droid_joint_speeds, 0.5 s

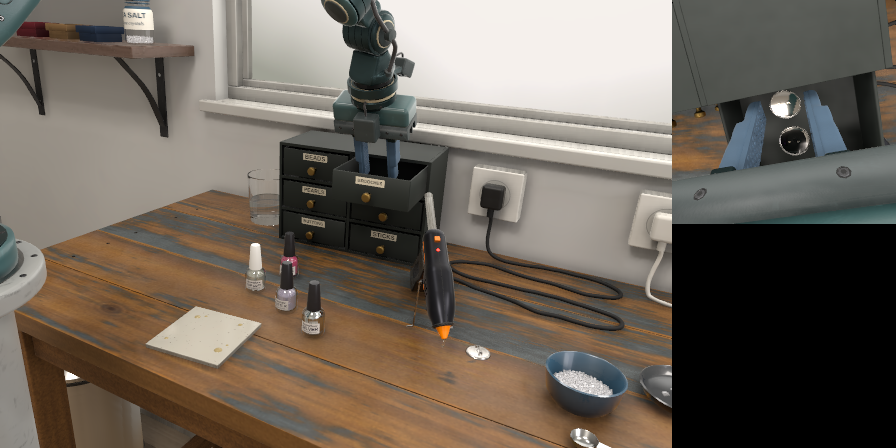R joints 22 40 95 -11 25 -21, 550 -167 158, 37 4 -93, 10 -99 0, 35. Camera -197 -491 368, 83 44 -35, 48 -88 4

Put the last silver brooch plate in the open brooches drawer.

[0.33, -0.23, 0.18, -0.09, 0.09, -0.20, 0.71]
